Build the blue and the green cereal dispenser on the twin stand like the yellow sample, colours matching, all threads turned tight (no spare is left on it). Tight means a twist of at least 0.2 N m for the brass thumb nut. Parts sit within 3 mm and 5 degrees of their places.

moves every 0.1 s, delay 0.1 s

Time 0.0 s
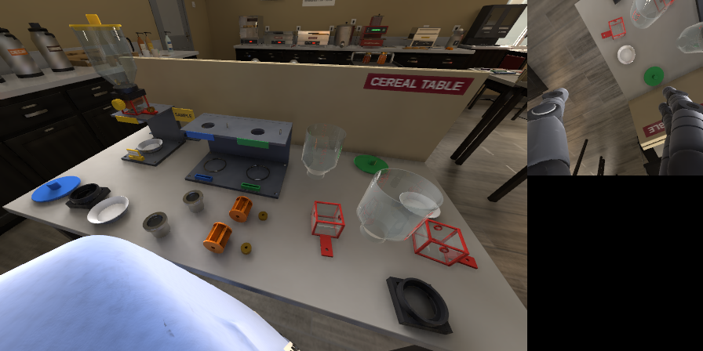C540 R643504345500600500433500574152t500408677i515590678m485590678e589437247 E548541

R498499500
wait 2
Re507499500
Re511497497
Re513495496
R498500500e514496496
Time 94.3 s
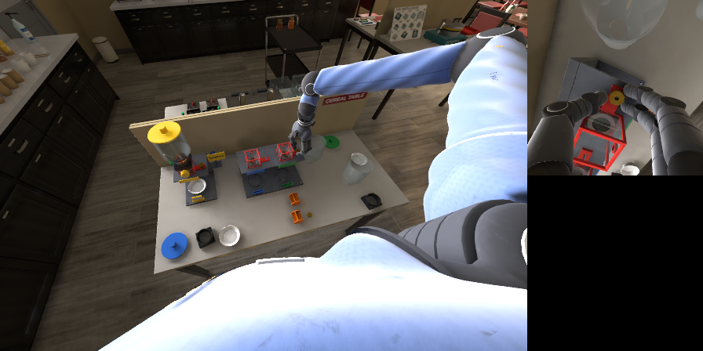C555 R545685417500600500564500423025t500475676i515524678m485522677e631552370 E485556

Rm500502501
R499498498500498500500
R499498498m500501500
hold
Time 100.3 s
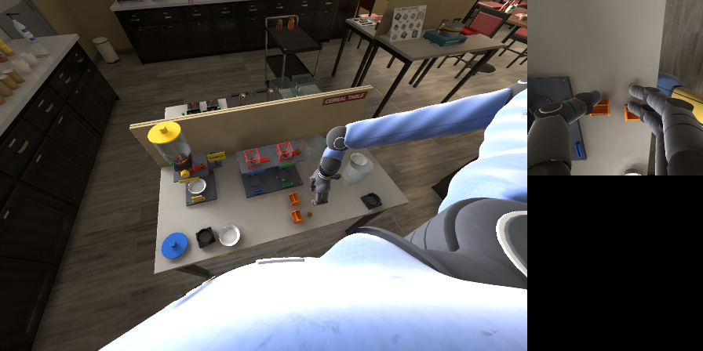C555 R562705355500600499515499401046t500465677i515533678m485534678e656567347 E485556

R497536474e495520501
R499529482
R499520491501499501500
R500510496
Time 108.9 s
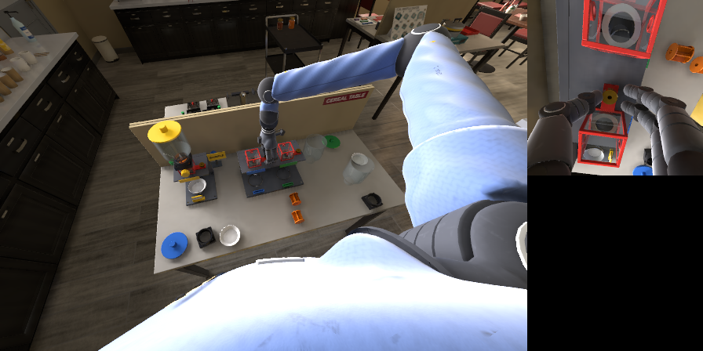C555 R505683403499600500536500407032t500468678i515523678m485522677e602555385 E485556

R512499516t500511497
R487498523t500501500i500501500m500501501
R466498512t500497501m500502501
R460499493t500495501e467502512
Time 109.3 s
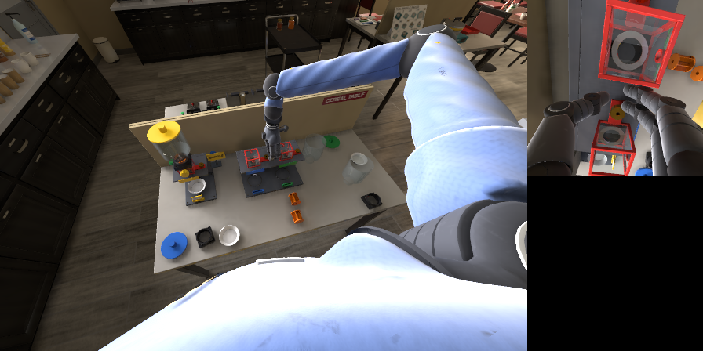C555 R505683410500600499536499407029t500477676i515523678m485534680e600556386 E485556

R473499477t500497501i500501500m500490498
R495499470501501500500m500489497
R514499481i500494498m500497499
R524498499i500498500
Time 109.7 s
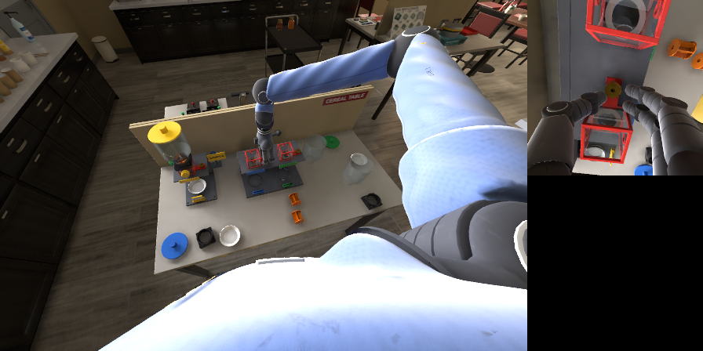C555 R501683402500600500536500407031t500470678i515525678m485523677e600557386 E485556

R532499507m500501501
R531500509t500508498
R511499516t500507498m500501500e505497498
R486498523t500502500
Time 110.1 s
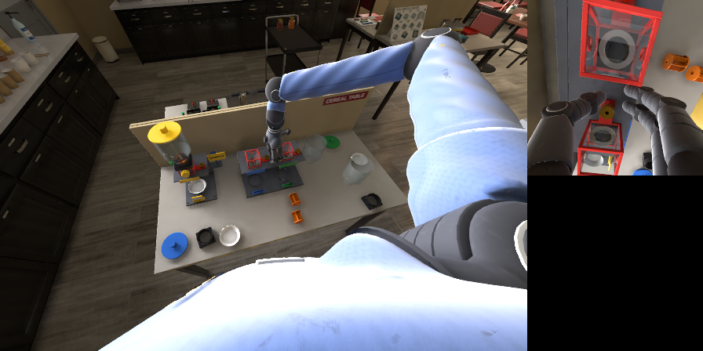C555 R511684405500600500536500407028t500474677i515524678m485524678e607556383 E485556

R466498511t500499500
R461499492
R473498477m500490498
R496499471m500489498
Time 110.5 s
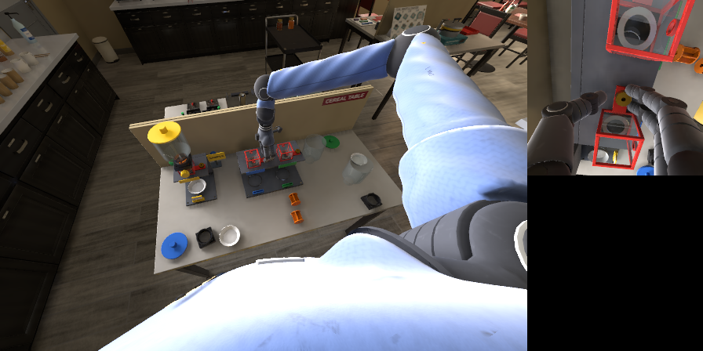C555 R500684407501600499536499407033t500474676i515530680m485529679e597556387 E485556

R514499482i500494498m500497499
R524499498i500498499m500500501
R531499507t500505499m500501501e526498490
R531500509t500508498e525497490
